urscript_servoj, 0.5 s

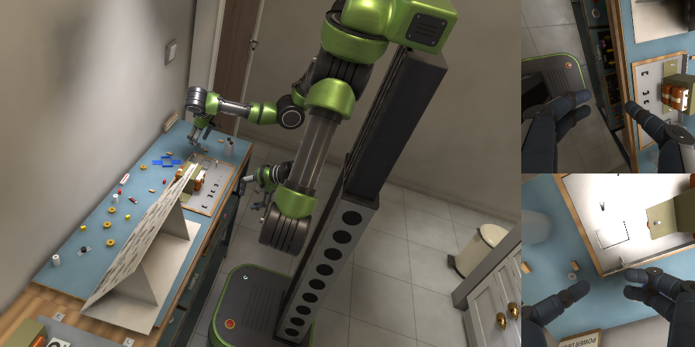R joints -16 10 84 -36 -112 -66, 494 -163 112, 1 0 -100, 27 96 1, 38, tips 0 -30 131, 12 27 131, -12 25 131. L joints -93 -43 125 -61 -78 -94, 218 99 143, 35 0 -94, 90 -27 33, 43, tips 0 30 145, 12 -30 147, -12 -30 147. Torso joints 832. Base. Camera 135 1051 1021, 6 -78 -62, -95 -23 21
servoj([-0.2809, 0.1740, 1.4626, -0.6297, -1.9588, -1.1580]) # right
rq_move(177) # right
set_thumb([0.000, -0.030, 0.131]) # right
set_index([0.012, 0.027, 0.131]) # right
set_middle([-0.012, 0.025, 0.131]) # right
servoj([-1.6168, -0.7580, 2.1838, -1.0594, -1.3590, -1.6331]) # left
rq_move(168) # left
set_thumb([0.000, 0.030, 0.145]) # left
set_index([0.012, -0.030, 0.147]) # left
set_middle([-0.012, -0.030, 0.147]) # left
set_torso([0.832])
set_base([0.000, 0.000, 0.0000])

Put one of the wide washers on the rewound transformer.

servoj([-0.0508, 0.2621, 1.1788, -0.5223, -1.9061, -0.8804]) # right
rq_move(204) # right
set_thumb([0.000, -0.022, 0.130]) # right
set_index([0.012, 0.021, 0.130]) # right
set_middle([-0.012, 0.021, 0.130]) # right
servoj([-1.6185, -0.7590, 2.1831, -1.0596, -1.3600, -1.6309]) # left
set_thumb([0.000, 0.031, 0.145]) # left
set_index([0.012, -0.030, 0.146]) # left
set_middle([-0.012, -0.030, 0.146]) # left
set_base([0.000, 0.000, -0.0001])
